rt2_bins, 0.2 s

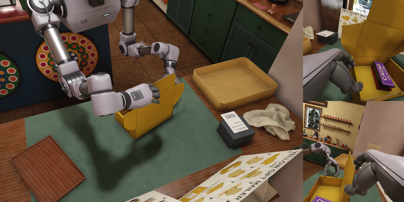R 551 -71 255, -28 51 -81, 30 85 43, 57, tips 16 10 124, 24 82 125, 5 83 126, -14 83 122, -36 83 110. L 457 122 85, 3 -73 -68, -99 -10 6, 53, tips 19 -14 124, 24 -81 125, 5 -82 125, -14 -83 122, -36 -83 109. Base. Camera 1038 -478 888, -51 47 -72, 63 77 5

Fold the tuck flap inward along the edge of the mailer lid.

0 124 129 127 127 97 129 104 128 128 128 128 128 128 128 128 128 128 128 128 128 128 128 128 128 128 128 128 128 108 128 128 128 128 128 128 128 128 128 128 128 128 128 128 128 128 128 128
